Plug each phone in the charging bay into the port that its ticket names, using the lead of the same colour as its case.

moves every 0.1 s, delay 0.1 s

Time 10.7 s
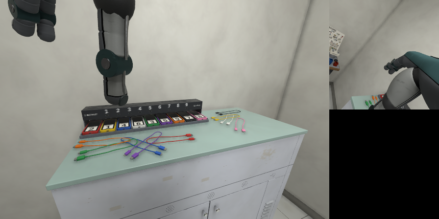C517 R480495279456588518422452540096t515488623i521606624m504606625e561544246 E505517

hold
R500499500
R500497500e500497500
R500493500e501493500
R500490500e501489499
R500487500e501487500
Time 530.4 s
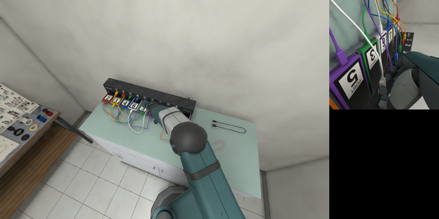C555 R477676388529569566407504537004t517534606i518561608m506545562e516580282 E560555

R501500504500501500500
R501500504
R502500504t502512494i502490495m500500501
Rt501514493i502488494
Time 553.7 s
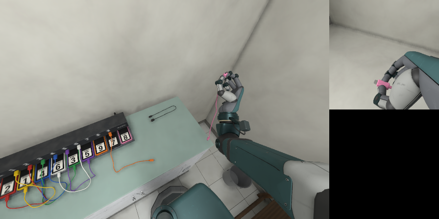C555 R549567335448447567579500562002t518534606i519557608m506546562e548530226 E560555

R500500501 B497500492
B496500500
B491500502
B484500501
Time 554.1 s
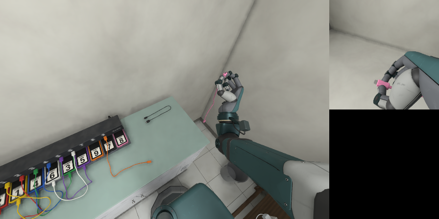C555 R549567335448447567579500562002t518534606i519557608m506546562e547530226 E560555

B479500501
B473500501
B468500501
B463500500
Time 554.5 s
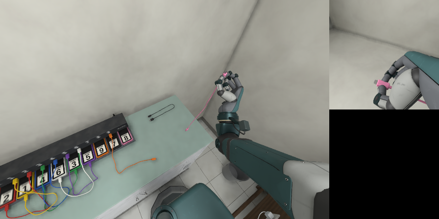C555 R549567335448447567579500562002t518534606i519557608m506546562e547530225 E560555

B458500500
B453500500
B449500501
B445500501
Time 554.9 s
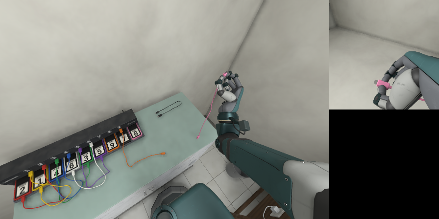C555 R549567335448447567579500562002t518534606i519557608m506546562e546530225 E560555

B441500501
B437500501
B434500501
B432500501
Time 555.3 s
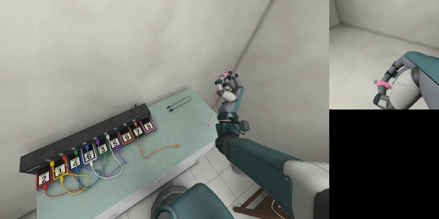C555 R549567335448447567579500562002t518534606i519557608m506546562e545530225 E560555

B430500501
B428500501
B425500501
B424500501
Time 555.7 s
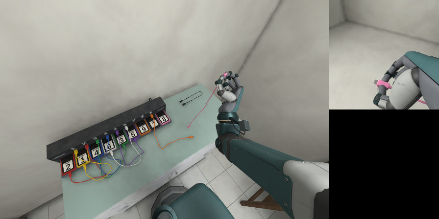C555 R549567335448447567579500562002t518534606i519557608m506546562e545530224 E560555

B424500501
B424500501
B424500501
B425500501
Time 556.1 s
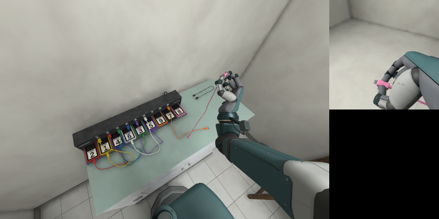C555 R549567335448447567579500562002t518534606i519557608m506546562e545530224 E560555

B426500501
B428500501
B430500501
B432500501
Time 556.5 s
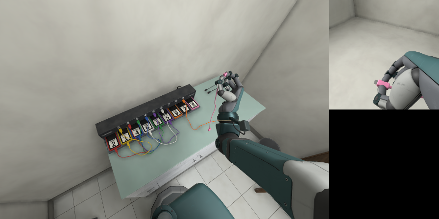C555 R549567335448447567579500562002t518534606i519557608m506546562e546530225 E560555

B435500501
R500500500 B437500500
B441500500
B446500501
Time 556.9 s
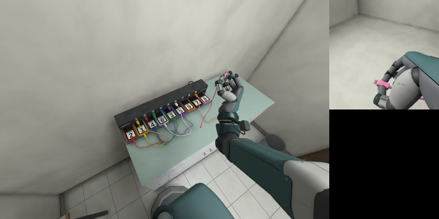C555 R549567335448447567579500562002t518534606i519557608m506546562e546530225 E560555

B450500501
B454500501
B459500500
B464500500
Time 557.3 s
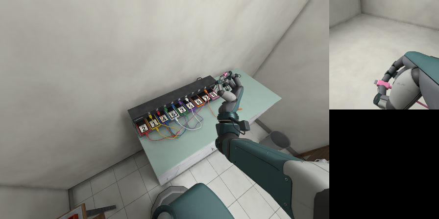C555 R549567336448447567579500562002t518534606i519557608m506546562e547530226 E560555

B469500500
B474500501
B479500501
B485500500
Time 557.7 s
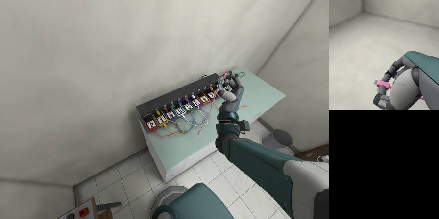C555 R549567335448447567579500562002t518534606i519557608m506546562e548530226 E560555

B491500500
B497500501
B501500508
B505500521
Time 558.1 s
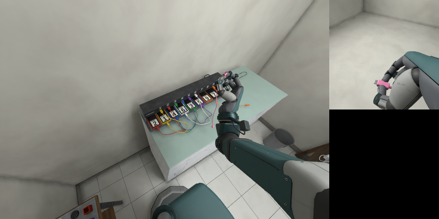C555 R549567335448447567579500562002t518534606i519557608m506546562e549530227 E560555

R499500500 B507501537
B509501550
R499500500 B510501560
Rt501509497m500500501 B512501568
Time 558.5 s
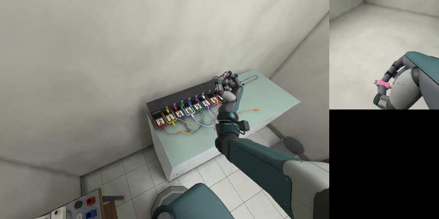C555 R549567335448447567579500562002t518534606i519557608m506546562e549530227 E560555

B512501573
B513501575
R499500500 B513501573
B512501568
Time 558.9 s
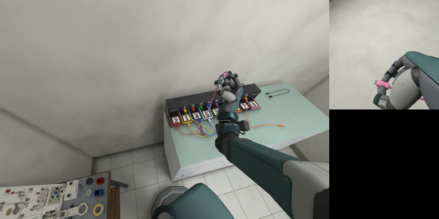C555 R548567335448447567579500562002t518534607i519557608m506546563e549530227 E560555

B510501560
B508501550
R500499499 B506501538
B504501524
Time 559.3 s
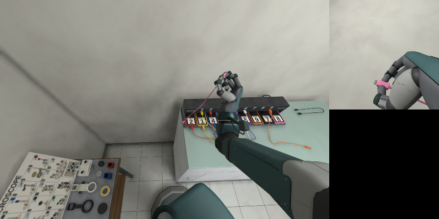C555 R548567335447447567579500562002t518534607i519557608m506546563e549530227 E560555

R501500500
R502500500
hold
hold
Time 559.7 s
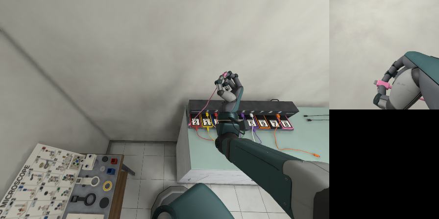C555 R549567336448447567579500562002t518534607i519557608m506546563e549530227 E560555

hold
hold
hold
R512500496500503500500
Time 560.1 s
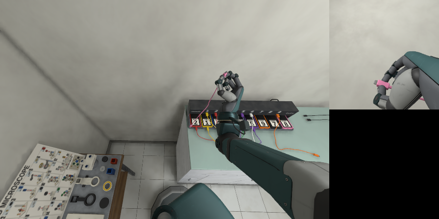C555 R549567336448447567579500562002t518534607i519557608m506546563e549530227 E560555

R525500492500506500500
R538500488500509500500
R546500486500511500500
R550499486500512500500t501510495i502489493
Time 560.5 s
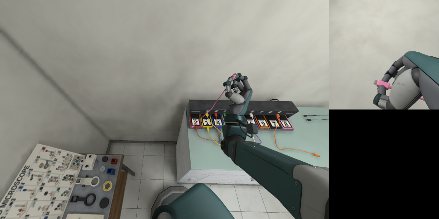C555 R561567332454447572584500554002t518534607i519557608m506546563e550529224 E560555

R551499486500513500500t502513494i503487492
R551500485500513500500t502515492i503486490
R551500483500513501500t502517491i504484489
R551500481500513501500t502519489i504482487
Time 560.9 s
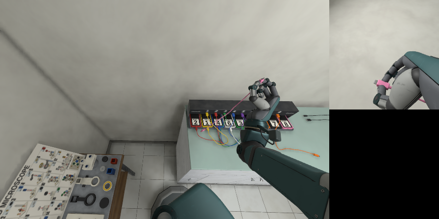C555 R581567326468447579593500538002t519534607i519557608m506546563e552529222 E560555

R551500479501513500500t503520488i505481486
R550499477501513500500
R549499475500513501500
R548500473500513501500
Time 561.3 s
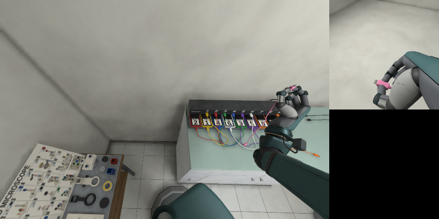C555 R602567318482447583598500520002t519535607i518557608m506546563e554529221 E560555

R547500473500513500500
R547500473500513500500
R546500474500512500500
R539500478500510501500
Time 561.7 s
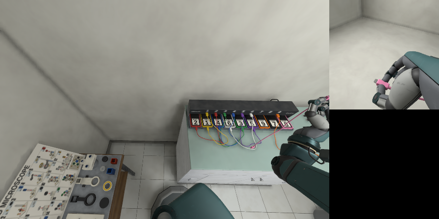C555 R621567308498447585600500503001t520535607i518557608m506546563e557530221 E560555

R529500483500507501500
R517500490501504500500
R509502495t500519489i504482487
R505503498500501500500t499515492i503485490m500500499
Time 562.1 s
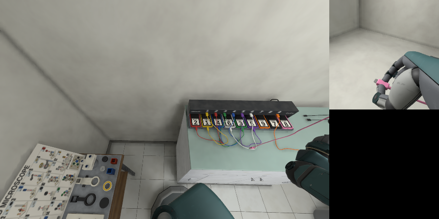C555 R631567302505447584600500494001t520535607i518557608m506546563e559530222 E560555

R503503499t499510495i502489493
R503502500t499509496i502490494
R503503500
R503503500t500509495
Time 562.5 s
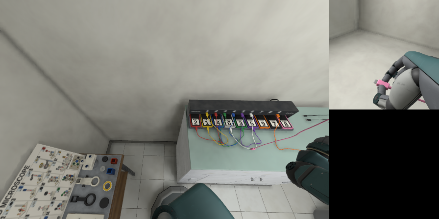C555 R632568302506447585600500493002t519535607i519557608m506546562e561530223 E560555

R502503500500500500500
R502503500
R503504500
R503504501500501500500
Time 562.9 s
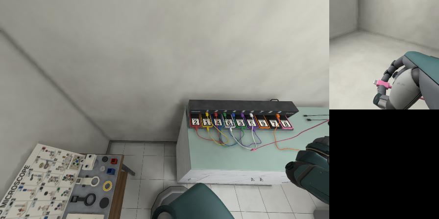C555 R633570302506447584600500493002t518534607i520557608m506546562e562531224 E560555

R504504501
R504505500
R504506500
R505507501
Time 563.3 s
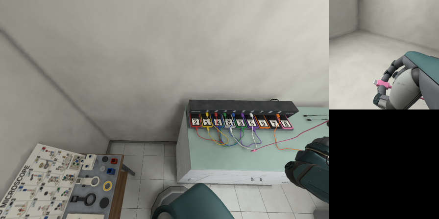C555 R635572303507447584600500492002t518534607i520557608m506546562e564532226 E560555

R506508501500501500500
R508510501
R511511502500502500500
R518513503498503500500
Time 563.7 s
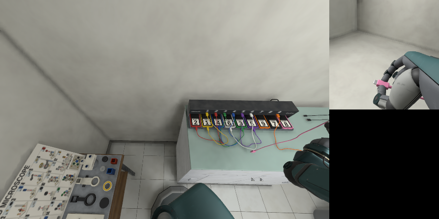C555 R638576303508447584600500491002t518534607i520557608m506545562e569533230 E560555

R526514505497504501500
R537516507495505501500
R545519508494507501500t501511495i501489493m500500501
R549522508493507502500t501513494i501487492
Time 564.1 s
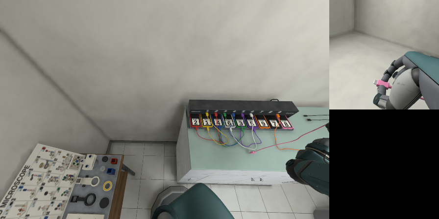C555 R650582306514451586599500484002t518534607i520557608m506545562e578538236 E560555

R549523507493507502500t502515492i503485490
R546526507491507502500t502517491i503484489
R542532507488506504500t502519489i503482487
R535538507484506505500t502520487i504481486
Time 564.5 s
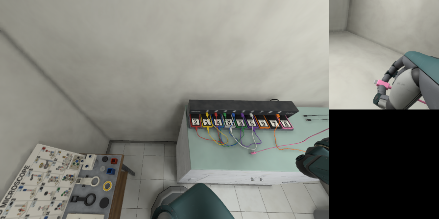C555 R670593310523462590597500475002t519535607i518557608m506546563e589546241 E560555

R528543506481505506500
R525546506479504507500
R524547507479503507500
R524547508479502507500
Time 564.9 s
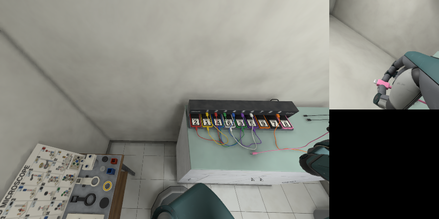C555 R682613314531490595595501469001t519535606i519557608m506546563e596552244 E560555

R523547507478501507500
R523547507478500507500
R523547507478499507500
R523547507478498507500
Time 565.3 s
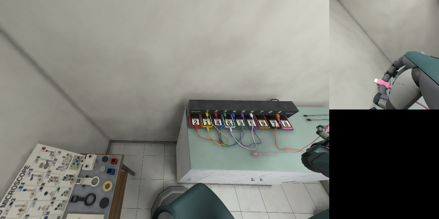C555 R692634318531521593595500468001t519535606i519556607m506546563e602559247 E560555

R523546508478497506500
R523547508479496506500
R523547508479495507500
R520548509478493506500
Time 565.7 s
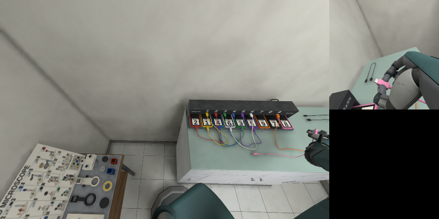C555 R701655321523551583596499473001t519535606i519556607m506546563e610571250 E560555

R518548510477491504500
R516549511477489504500
R514547512478488504500
R511540514483489502500
